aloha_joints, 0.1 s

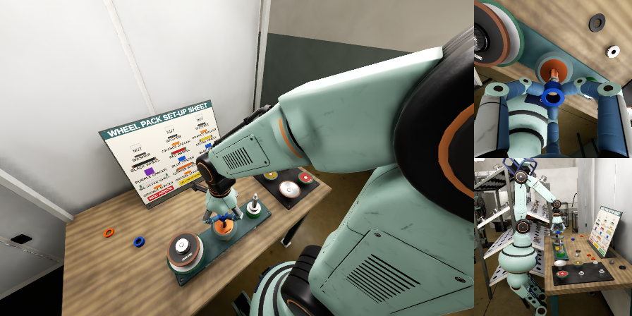R joints -10 -9 138 -1 43 100, 270 49 1027, 1 1 -100, 2 -100 -1, 30, tips 0 -23 132, 20 11 132, -20 11 132. Torso joints 281. Base. Head -36 44. Camera 38 161 1536, 58 -43 -69, -59 -80 0
[-0.173, -0.153, 2.405, -0.022, 0.747, 1.737, 0.21, 0.000, -0.023, 0.132, 0.020, 0.011, 0.132, -0.020, 0.011, 0.132, 0.281, 0.000, 0.000, 0.000, -0.636, 0.765]

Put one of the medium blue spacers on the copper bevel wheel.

[-0.175, -0.138, 2.410, -0.025, 0.728, 1.743, 0.11, 0.000, -0.021, 0.131, 0.015, 0.009, 0.130, -0.015, 0.009, 0.129, 0.281, 0.000, 0.000, 0.000, -0.636, 0.765]
